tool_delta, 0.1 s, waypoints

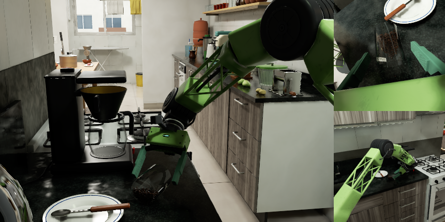R -31 382 850, -30 61 -73, -92 0 39, 104. Base. Camera 428, 0 24 97, 100 0 0

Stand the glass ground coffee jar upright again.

R500500518500499500500 B500500500
